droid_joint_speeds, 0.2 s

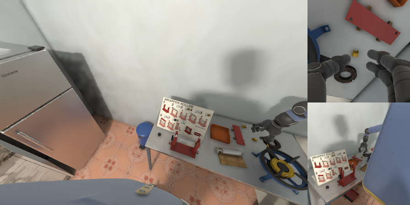R joints 92 59 -116 88 -58 -9 88, 821 -581 134, 21 -10 -97, 85 51 13, 35, tips 0 -29 176, 15 28 178, -15 28 178. Torso joints 878. Camera 132 22 878, 66 28 -70, 38 -92 -1

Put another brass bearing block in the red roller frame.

[-0.21, -0.35, 0.06, -0.99, -0.24, 0.76, -0.09, 0.77, 0.000, 0.000, 0.000, 0.000, 0.000, 0.000, 0.000, 0.000, 0.000, 0.000]
